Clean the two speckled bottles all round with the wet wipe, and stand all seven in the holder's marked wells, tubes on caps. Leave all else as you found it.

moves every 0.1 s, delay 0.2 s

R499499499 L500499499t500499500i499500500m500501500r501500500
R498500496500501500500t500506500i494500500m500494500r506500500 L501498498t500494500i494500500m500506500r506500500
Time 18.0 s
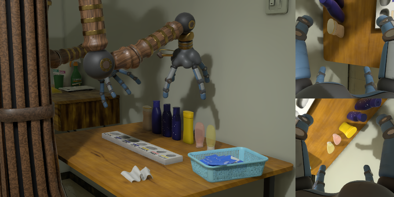C509 R543552694506594533584478549195t500390679i609500679m500609679r391500679e459521614 L466571787553582478471493404195t500610679i610500679m500390679r390500679e372518714

R496501492501502501500t500512500i489500500m500489500r511500500 L503497497501500501500t500488500i488500500m500512500r512500500
R494502487501503502500i489500500m500489500r511500500 L505496495501500502500t500489500i488500500m500512500r512500500
R492502483501505503500t500509500i489500500m500489500r511500500 L507496493501500502500t500491500i489500500m500511500r511500500
R489503479502506504500t500506500i489500500m500489500r511500500 L509495492501500503500t500494500i489500500m500511500r511500500
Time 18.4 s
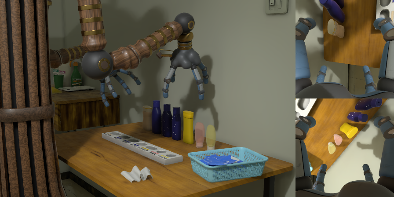C509 R541552692506594533586478547182t500399679i601500679m500601679r399500679e458521613 L467571786553582479471494404182t500601679i601500679m500399679r399500679e372518714

R486505474502507504500t500505500i489500500m500489500r511500500 L511493491501499503500t500495500i489500500m500511500r511500500
R484505471502508505500t500505500i489500500m500489500r511500500 L514492489501499504500t500495500i489500500m500511500r511500500
R484506470502509505500t500507500i489500500m500489500r511500500 L515492487502500504500t500493500i489500500m500511500r511500500
R484506469502509505500t500508500i489500500m500489500r511500500 L517491487502500505500t500492500i489500500m500511500r512500500
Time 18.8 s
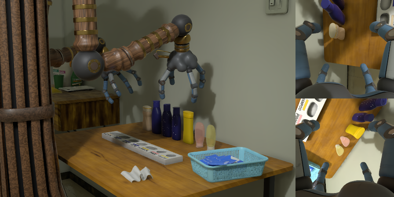C509 R536554683504594535591482538161t500407679i588500679m500588679r412500679e450521608 L472569783549585480473494404161t500593679i588500679m500412679r412500679e373518715

R483506469502509506500t500508500i489500500m500489500r511500500 L518490487502499505500t500491500i488500500m500512500r512500500
R484506469501509506500t500508500i489500500m500489500r511500500 L519490486502499505500t500491500i488500500m500512500r512500500
R484506469501508506500t500509500i489500500m500489500r511500500 L519492485501500506500t500491500i488500500m500512500r512500500
R484506469501508506500t500509500i488500500m500488500r512500500 L519493486502500506500t500491500i488500500m500512500r512500500
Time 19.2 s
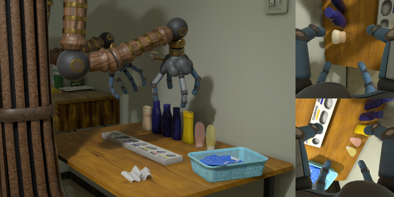C509 R529557669501593538597489524139t500416679i576500679m500576679r424500679e439521601 L479565777542589483474495404138t500583679i575500679m500425679r426500679e376519716

R484507469501509506500t500509500i488500500m500488500r512500500 L520493486502499505500t500491500i488500500m500512500r512500500
R483508470501509506500t500509500i488500500m500488500r512500500 L520494486502499505500t500491500i488500500m500512500r512500500
R483510469501508506500t500511500i487500500m500487500r513500500 L519495485502500506500t500489500i488500500m500512500r512500500
R484510470501508506500t500512500i489500500m500489500r506500500 L520496485502500506500t500488500i488500500m500512500r512500500
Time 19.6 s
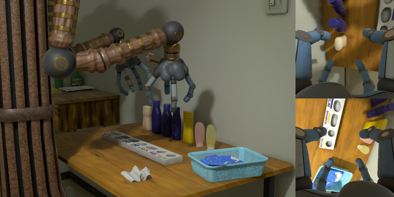C509 R522560656498592540599498510115t500427679i562500679m500562679r438500679e428519597 L488562771535593486476495403113t500572679i561500679m500439679r439500679e383520718

R485511471501508506500t500512500i494500500m500494500r506500500 L520497486502499506500t500488500i487500500m500513500r513500500
R484512471501508506500t500513500i497500500m500497500r504500500 L520499486502499505500t500487500i494500500m500506500r506500500
R484513471501508506500t500506499i491500498m500491498r510500498 L519500485502499505500t500487500i494500500m500506500r506500500
R484514471501508505500t500520493i469500488m500469488r532500488 L520501485502499506500t500487500
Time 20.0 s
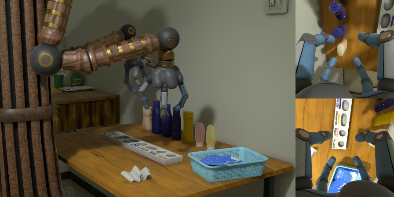C509 R515564643495591542600507498090t500442679i551500679m500551679r447500679e418516595 L497561765526596490477496403085t500558679i547500679m500453679r454500679e392521720

R484515472500508505500t500504500i501500500m500501500r500500499 L520502486502500506500t500494498i488500497m500512497r512500497
R485516473500508506500t500501501i508500502m500508502r493500502 L519503486502500505500t500481492i470500487m500530487r530500487
R485516473500507506500 L519504486502499505500t500495498i495500498m500505498r505500498
R485517473501507506500e491495494 L519505486502499505500t500501502i509500503m500491503r491500503
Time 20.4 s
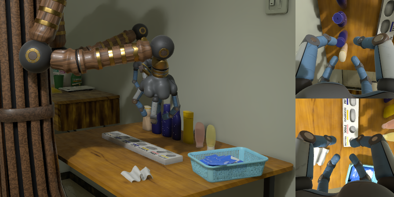C509 R508571630493590544598515485062t500455677i537500675m500537675r463500675e410513594 L506562759518598493478497403063t500544678i539500678m500461678r461500678e402521721

R485518474501507506500e491494487 L519506486502499505500
R485519474500507505500e492495491 L518507486502500505500
R486519474500507505500r499500500e494497498 L516507488502500505500
R486519476500507505500 L514508490502499504500
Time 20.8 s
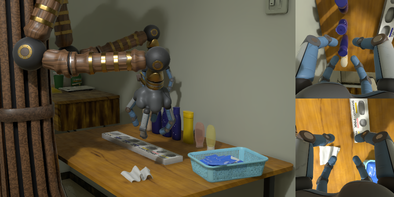C509 R502579619489588546594524475079t500451679i549500679m500549679r451500679e406511592 L514565753510599496480498402063t500542679i540500678m500460678r460500678e411520721

R487518477499507505500 L513507491502499503500
R488516479499506505500 L511506492501500503500
R490513482500505504500 L508505493501500503500
R492510487500503503500 L506504495
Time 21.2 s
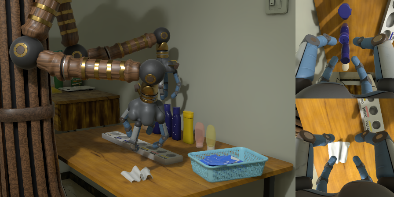C509 R496587608488587548588532465079t500451679i549500679m500549679r450500679e403510592 L521569749503600499481500402065t500543679i542500679m500458679r458500679e420519720

R493508490499502502500 L505503496501500501500
R495505494 L502502498
R498501498500501500500
L499499500
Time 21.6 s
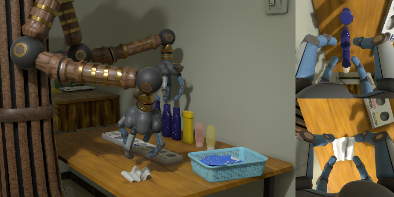C509 R493592602486586548585535461079t500451679i549500679m500549679r450500679e404510592 L524571746500600500481500402065t500543679i542500679m500458679r458500679e424518720

hold
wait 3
R498499500 L498499501
hold
hold
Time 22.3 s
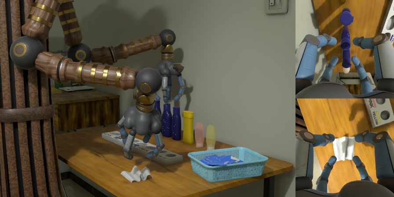C509 R493592602486586549585536460079t500451679i549500679m500549679r450500679e404510592 L524571746500600500481500402065t500543679i542500679m500458679r458500679e424518720

R499500500 L499500500t500499500i499500500m500501500r501500500
R499504500t500505500i495500500m500495500r505500500e500500496 L499503500t500495500i495500500m500505500r505500500
R499509500499501500500e500499492 L499507499
R499514499499503500500t500505500e500498489 L498511499t500495500i495500500m500505500r505500500
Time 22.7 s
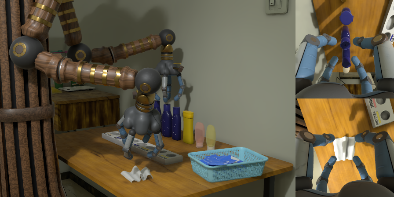C509 R493592602486586549585535460079t500451679i549500679m500549679r450500679e403510592 L523571746500600500481500402065t500543679i542500679m500458679r458500679e424518720

R499518499500503500500t500505500i495500500m500495500r505500500e501499493 L498513499t500495500i495500500m500505500r505500500
R500523499500503499500t500505500i495500500m500495500r505500500 L498515499t500495500i495500500m500505500r505500500
R500526499500504499500t500505500i495500500m500495500r505500500 L498515499t500495500i495500500m500505500r505500500
R499524499500504500500t500505500i495500500m500495500r505500500 L498512500t500495500i495500500m500505500r505500500
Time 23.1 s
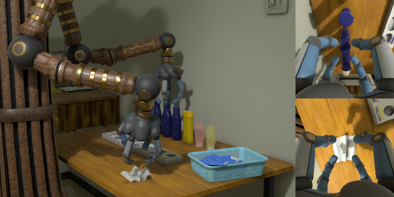C509 R493598602487587548583536458068t500456679i544500679m500544679r455500679e403509589 L523576746500600500481500402054t500536679i537500679m500463679r463500679e423519720

R499520499500504500500t500505500i495500500m500495500r505500500 L498508500t500495500i495500500m500505500r505500500
R499515499t500505500i495500500m500495500r505500500 L499504500t500495500i494500500m500505500r506500500
R499511499499502499500t500505500i495500500m500495500r505500500 Lt500495500i494500500m500506500r506500500
R499506499t500505500i495500500m500495500r505500500 Lt500495500i494500500m500506500r506500500
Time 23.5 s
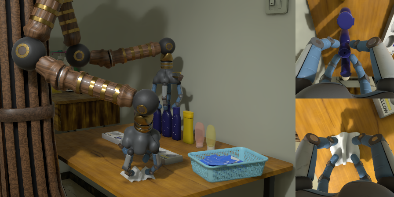C509 R493609601490586550581536453056t500463679i538500679m500538679r461500679e406510590 L523581746500600500481500402042t500530679i531500679m500469679r469500679e423519720

R499503500t500505500i495500500m499496501r504501501 Lt500495500i494500500m500506500r506500500
R499503501t500505500i495500500m499497501r503501501 Lt500495500i494500500m500506500r506500500
R499503501t500505500i495500500m499497501r503501501 Lt500499500i497500499m500503499r503500499
R499503501t500505500i495500500m499497501r503502501 Lt500490494i484500491m500516491r516500491
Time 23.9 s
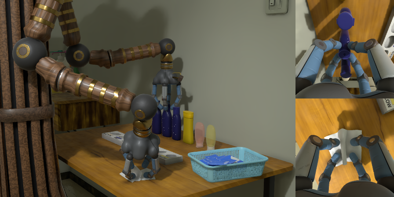C509 R493612601492587549580535451042t500469679i533500679m501531678r469499678e406511591 L523582746500600500481500402030t500525679i525500680m500475680r475500680e422519720

R499503501t500505500i495500500m498498501r502502501 Lt500481487i471500481m500529481r528500481
R499503501t500505500i495500500m498498501r502502501 Lt500474483i463500474m500536475r536500474
R498503500t500505500i495500500m498498502r502502502 L499497500i464500475
R498503500t500505500i495500500m498499502 L498488500t500476486r535500477
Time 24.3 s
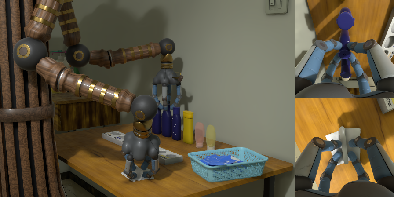C509 R493613601492587549580535451029t500475679i527500679m502524677r476498677e406511591 L523582746500600500481500402026t500523678i523500679m500477679r477500679e422519720

Rt500505500i494500500m498499502r501502502 L496479498i465500476r534500477
Rt500505500i494500500m498498502r502502502 L484475489
Rt500505500i494500500m498498502r502502502 L470476478500498500500
R498501501t500505500i494500500m498498502r502502502 L461486468500492497500
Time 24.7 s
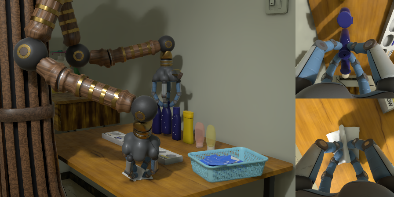C509 R493613601492587549580535451017t500481679i522500679m502518677r481498677e407511591 L522577746500600500481500402025t500522678i523500679m500477678r478500678e422519720

Rt500505500i494500499m498497501r502502501 L458496460499485494500
Rt500505500i494500499m499497501r503502501 L461502454498477492500
Rt500506500i493500499m499496501r503501501 L466504451497471490500
Rt500506499m499496500r504501501 L469505451495469488500
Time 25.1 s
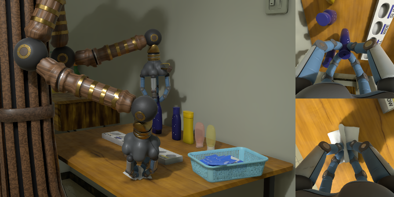C509 R493613601492587549580535451007t500487679i515500680m501514678r486499678e407511591 L507570732505600501493501400025t500522678i523500679m500477678r478500678e403521719

Rt500508499i492499499m498495500r505501500 L469504452494469487500e440491504
R499495501t500510499i496499497m498498499r506501499 L469505454491468488500e443488503
R499486501t500512497i491499495m498495497r505502497 L468506458487468489500
R499472502501499500500t500518489i475498485m498478487r522501487 L468506467483469491500
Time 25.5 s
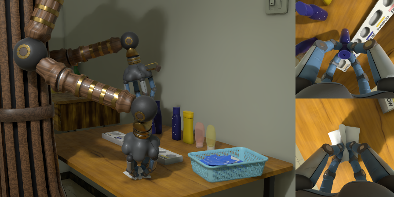C509 R493613601492587549580535451004t500488682i515501682m502512680r488498680e407511591 L494572711522598501538493408025t500522678i523500679m500477678r478500678e376519720

R498461504t500521485i468497481m498471482r528500482 L468506476479470493500
R492460515502497501500t500522485i467496480m498469481r530500481 L469507486476472496500e452478485
R486466528505495503500t500525483i464497477m498467478r533501478 L470508494474474500500e459478484
R481479539507492504500t500528481i461497473m498465475r536502475 L471508500472476503500e467480483
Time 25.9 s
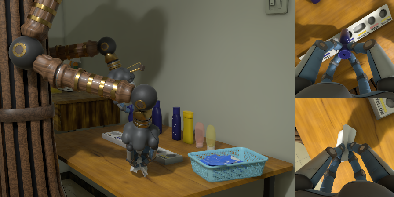C509 R493602602492587549580535452000t500491682i514503681m502511680r488499680e403509591 L481575695536593492573467440025t500522678i523500679m500478678r478500678e352511716

R479493546508491503500t500531479i458498469m498462471r539502471 L472508504471478505500e473482484
R478501548508491503500t500532477i456498467m498460469r540502469 L473509504471479507500e480486485
R478502548508491504500 L472509504471479509500e486488486
R478503548509491504500 L472509504471480511500e491492487
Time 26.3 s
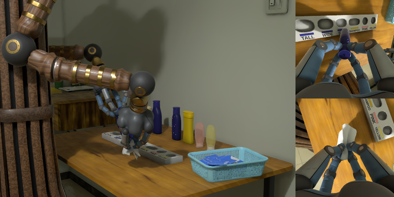C509 R485592618483582555583542464000t500490682i513502681m502510680r489498680e398507590 L468578693540586469589455489025t500522678i523500679m500478678r478500678e337502709

R478503547509491503500m498461469 L472508503472482513500e496496488
R479503545509492503500 L474510502473484514500e502500490
R481503542509493502500 L475512502474485515500e506502493
R485503532507494502500 L482517501481490512500
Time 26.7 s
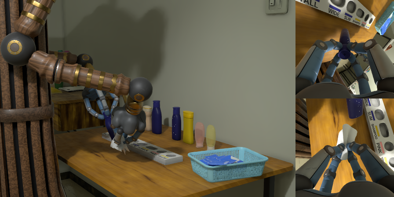C509 R475594639471574561585549481000t500490682i513502681m502510680r489497680e398507589 L455581694540574446591475534025t500522678i523500679m500478678r478500678e332498703

R489501522505496501500 L491521501490495506500
R494501512t500531479i458498469m498462471r539503471 L497515500496498503500
Rt500525484i465498477m498470479r531503479
R500500500t500519489i473498485m498478486r523502486 L500501500
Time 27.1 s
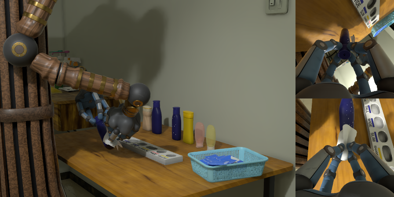C509 R467594654463566565585553494000t500491681i513502681m502510680r489497680e400507590 L447588694539563433585503552025t500522678i523500679m500478678r478500678e335500700

Rt500518489i475498485m498479487r522502487
hold
hold
L501500500
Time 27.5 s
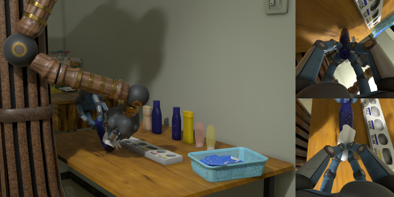C509 R467594655463566566585553494001t500490682i514502682m502510680r489498680e399507590 L447590694538563432585504552025t500522678i523500679m500478678r478500678e336500700

R501500500 L502500499
hold
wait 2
R497506506 L501502500
R493512512499500500500 L501504500
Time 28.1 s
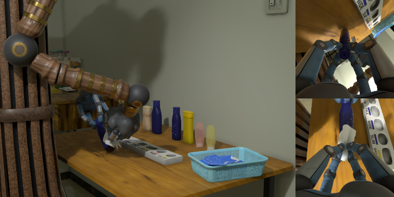C509 R467594655463566566585553494001t500490682i514502682m502510680r489498680e400507590 L447590694538563432585504552025t500522678i523500679m500478678r478500678e336501700

R491516516498500499500 L501504500
R490518518498500499500t500521487i471498482m498475484r526502484 L500503500
R492518515t500520488i473498484m498477485r524502485 L500502500i464500475r534501477
R492514513498500499500t500523486i469498480m498473482r528502482 L500502500501501499500
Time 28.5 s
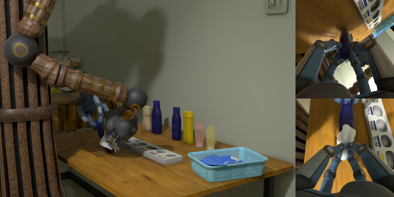C509 R464599660463567565585553494001t500490682i514502682m502510680r489498680e400508591 L447591694538563432585504552025t500522678i523500679m500478678r478500678e337501701

R487495521491500495500t500525485i466498478m498470480r530502480 L500502500502503497500
R479477533483500490500t500521488i471498483m497477485r525503485 L500503498502504496500
R477469542481500488500t500519488i473498484m498478486r523503485e480487488 L501503497502505495500i464498475m497534477r533503478
R478470546482500489500t500520488i472498483m498477485r525502484e504498479 L502502496503506494500
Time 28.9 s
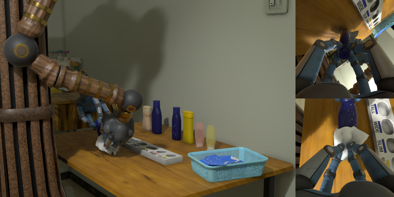C509 R461603666466573560587549490000t500490682i514502681m502510680r489497680e398507591 L447591695538563433586501550025t500522678i523502678m502478678r478499678e336501701

R485480535488500492500t500521487i471498482m498475484r526502483e514504483 L502501495503506495500i463497475r531503480
R494493518i470497482m498474483r527502483e509504494 L503500492502505496500t500476485i463498475m497534477r533501478
R503511493505501503500t500522486i469497480m498473482r528502481 L503500495501504496500
R510524473512500507500t500523486i468498480m498472482r529502481 L502499496501504496500
